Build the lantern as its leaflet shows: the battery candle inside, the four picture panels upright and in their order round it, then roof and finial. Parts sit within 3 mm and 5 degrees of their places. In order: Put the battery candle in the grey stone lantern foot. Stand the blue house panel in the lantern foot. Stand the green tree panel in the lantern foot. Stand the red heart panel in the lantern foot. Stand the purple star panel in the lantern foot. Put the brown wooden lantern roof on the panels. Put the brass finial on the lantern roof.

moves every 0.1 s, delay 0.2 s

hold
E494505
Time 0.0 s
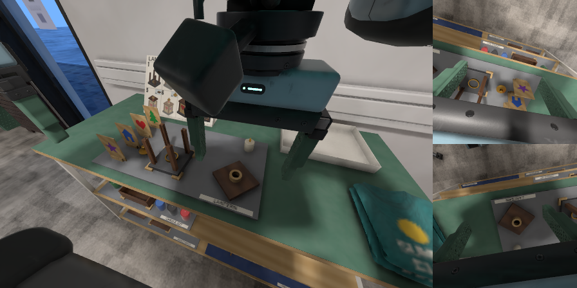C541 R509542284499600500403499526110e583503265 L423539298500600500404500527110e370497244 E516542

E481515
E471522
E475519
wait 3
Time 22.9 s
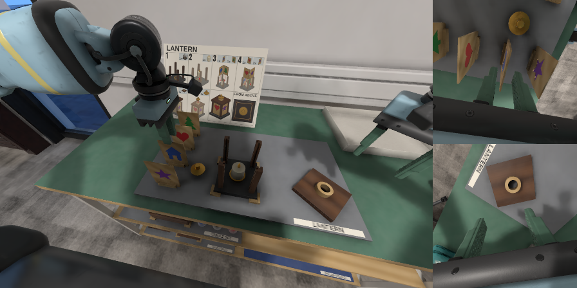C546 R583563296500600500438500578060e635524240 L469572320500600500483500402024e397522293 E510546

L501519500
L500514500
L500508500
L500503500
hold
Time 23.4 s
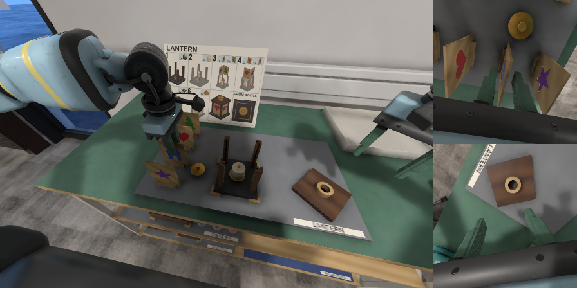C546 R583563296500600500438500578060e635524240 L470581320500600500482500402024e397527294 E510546

hold
L500500500500500500476
hold
hold
hold
hold
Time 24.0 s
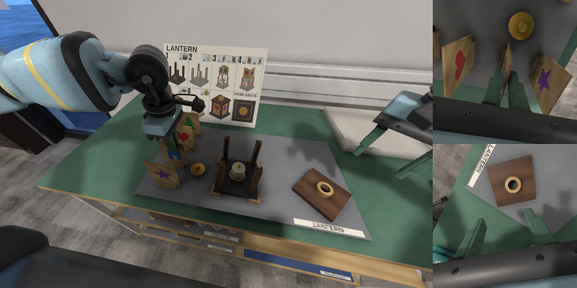C546 R583563296500600500438500578060e635524240 L470582320500600500482500402004e397527294 E510546

hold
L500491500
L500481500500501500500
L500475499500507500500
L500472499500514500500e501486497
L500471500500517500500
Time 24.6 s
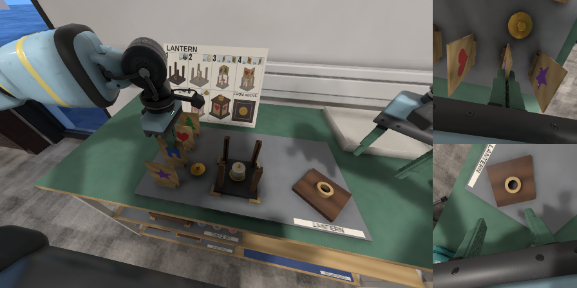C546 R583563296500600500438500578060e635524240 L470578320500600500482500402002e397526294 E510546

L500471500500518500500
L500472500500518500500
L501472500500519500500
L502474499500519501500
L504476498500518501500
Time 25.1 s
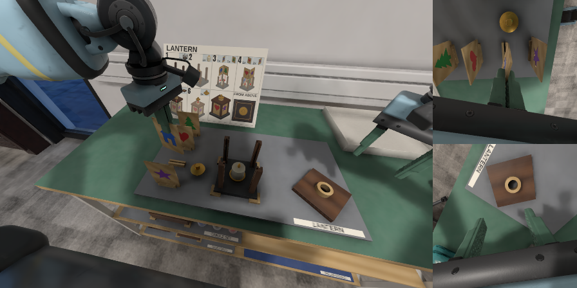C546 R583563296500600500438500578060e635524240 L470562320500600500453500412002e398519293 E510546

L507479497500518500500
L509481497500518500500e510490501
L512484496500518500500e511489501
L514487494500518500500e513493503
L517490493500518500500
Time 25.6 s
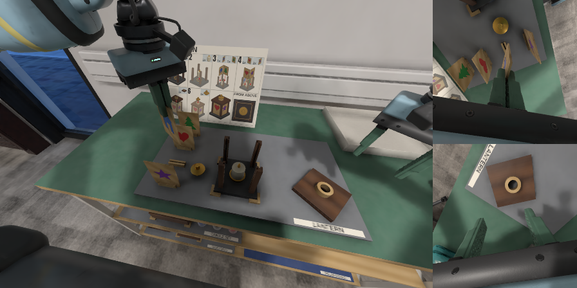C546 R583563296500600500438500578060e635524240 L473549319500600500425500434002e402514293 E510546

L520493493500518500500
L523495492500519500500
L524498491500519500500
L525499490500518500500
L526500490500518500500
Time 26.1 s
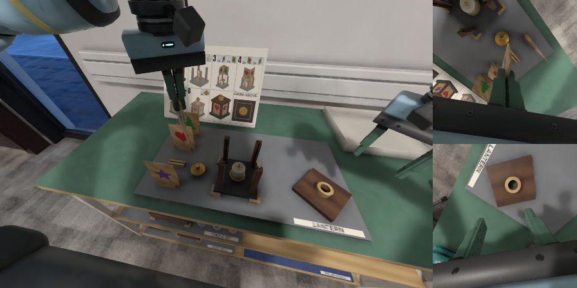C546 R583563296500600500438500578060e635524240 L483544315500600500407500464002e411512296 E510546

L527500490500518500500e523497504
L527500491500518499500e523496503
L526501491501518499500e522494501
L524503491500517500500e519491498
L517507493500512500500e513495499
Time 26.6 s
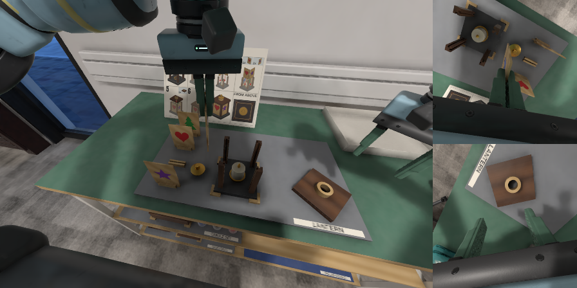C546 R583563296500600500438500578060e635524240 L498544310500600500400500499002e424511299 E510546

L510510496500506500500e506501501
L503508499
hold
L500500500
hold
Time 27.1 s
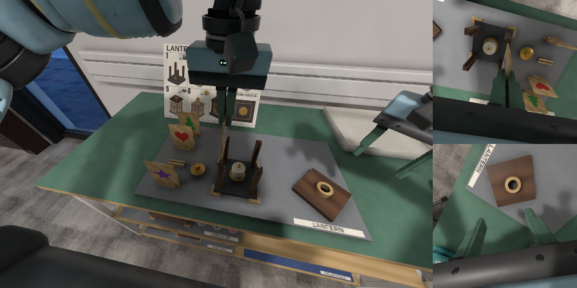C546 R583563296500600500438500578060e635524240 L506547307500600500402500517002e430509299 E510546

hold
L501501501
L501503502
L501505502
L500505502
L500504501
L500504500
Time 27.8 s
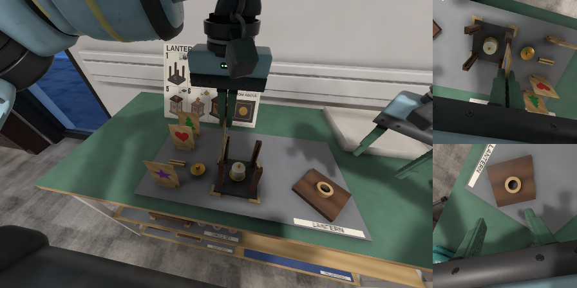C546 R583563296500600500438500578060e635524240 L506549308500600500401500517002e431510300 E510546

L500505500
L500505500
hold
hold
hold
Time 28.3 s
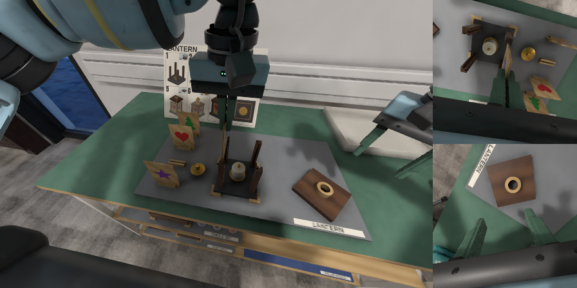C546 R583563296500600500438500578060e635524240 L506551308500600500401500517002e430511300 E510546

L500508500
L500517500
L500526500
L500533501
L500536501
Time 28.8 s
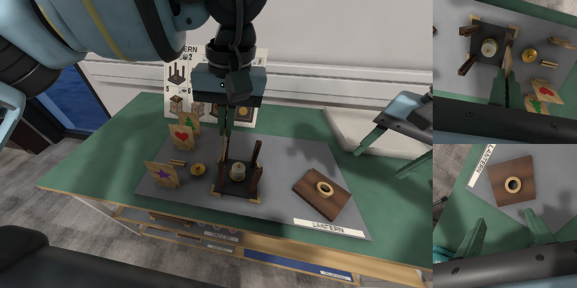C546 R583563296500600500438500578060e635524240 L506556308500600500402500517002e430513301 E510546

L500535500e498514504
L500529500
L500522500
L500515500
L499509500
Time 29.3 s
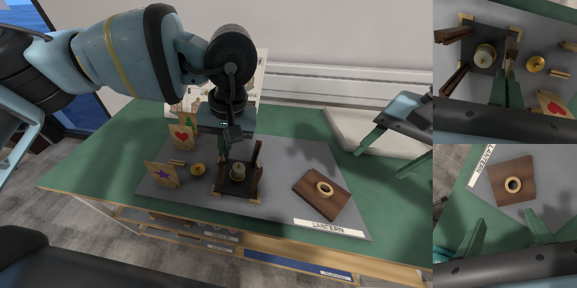C546 R583563296500600500438500578060e635524240 L506574308500600500402500517002e429522304 E510546

L500504500
L500501500500501500515
hold
L500501500500500500500
hold
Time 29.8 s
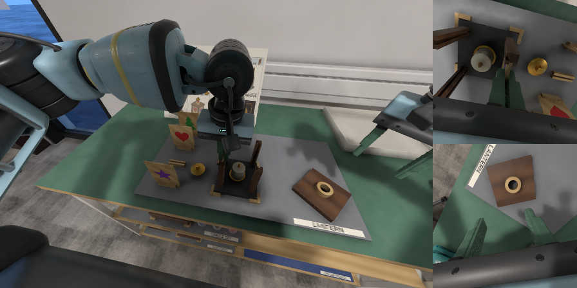C546 R583563296500600500438500578060e635524240 L506577308500600500402500518010e428524304 E510546

hold
hold
L500491500
L500481500500499500500
L500477501500494500500
L499479502500488500500
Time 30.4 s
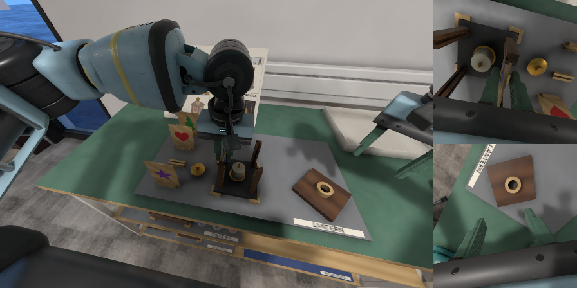C546 R583563296500600500438500578060e635524240 L506576308500600500402500518017e428524304 E510546

L495485509500484500500
L491494516500483500507
L488499520500482500500
L487501522500482500500
L488501522500482500500e491498498
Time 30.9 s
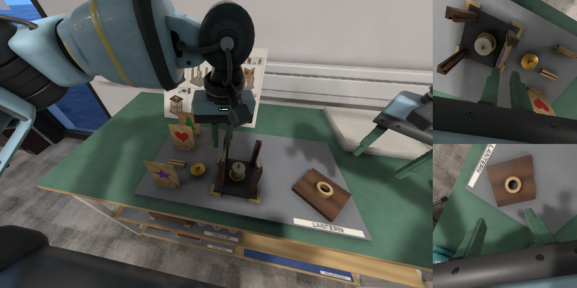C546 R583563296500600500438500578060e635524240 L504567312500600500400500495017e427519303 E510546

L488501521500483500500
L488500522500483500500
L488501522500482500500
L488502522500482500500
L487501522501483500500
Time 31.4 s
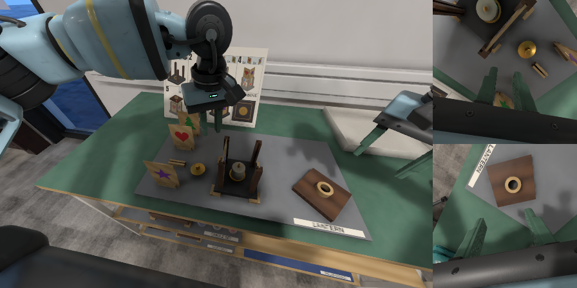C546 R583563296500600500438500578060e635524240 L497567324500600500407500462024e423519302 E510546

L487501522501482500500
L488501522500482500500
L488501522500482500500
L488501522500482500500
L488501522500483500500
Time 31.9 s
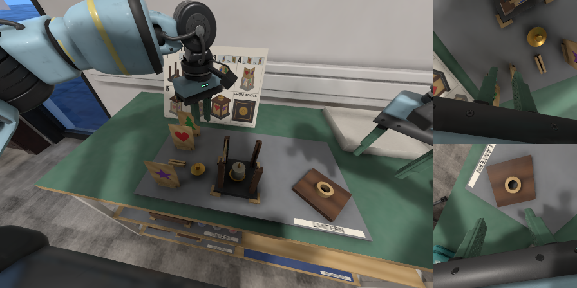C546 R583563296500600500438500578060e635524240 L490568336500600500426500433024e420520302 E510546

L487501522501483500500
L488501522501482500500e500498499
L488501522500482500500
L489502521500483500500
L489505519500483500500
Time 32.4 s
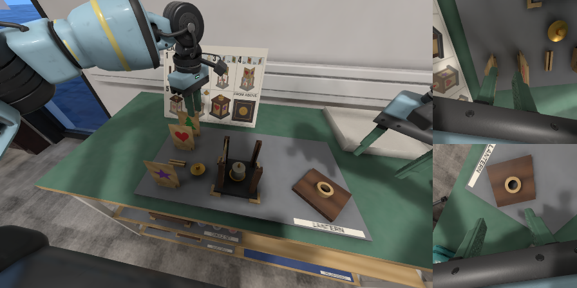C546 R583563296500600500438500578060e635524240 L482569348499600500453500412024e420520302 E510546

L491508515501485500500
L494509511501488500500
L497506506500492500500
hold
hold
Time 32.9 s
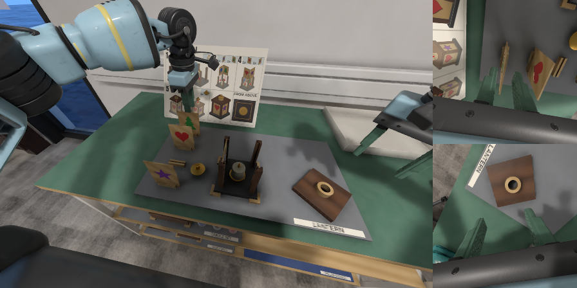C546 R583563296500600500438500578060e635524240 L477572357499600500480500402024e422522303 E510546

hold
L498508498501501500500
L497517497
L498520498
L500518500
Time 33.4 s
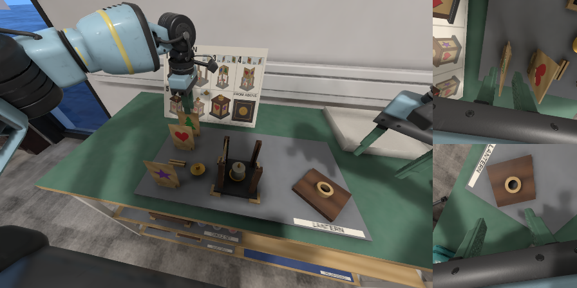C546 R583563296500600500438500578060e635524240 L476575357499600501483501402024e421523303 E510546

L500513500
L500508500
hold
L500501500
L500500500500500500476
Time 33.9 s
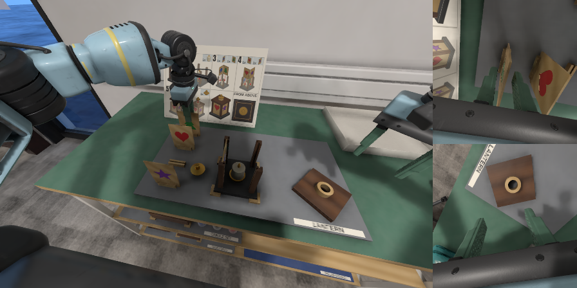C546 R583563296500600500438500578060e635524240 L476582356499600501482501402024e419527303 E510546

hold
hold
hold
hold
hold
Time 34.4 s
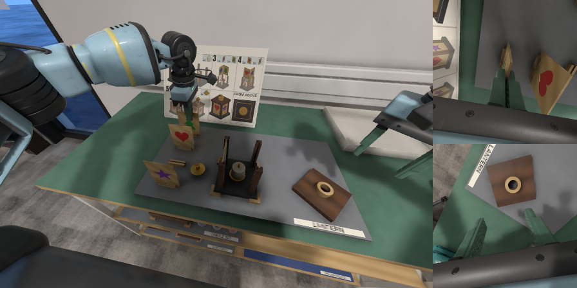C546 R583563296500600500438500578060e635524240 L476582356499600501482501402002e419527303 E510546

L500491500
L500482500
L500472499
L500466499
L500458500e507477495
L502452499
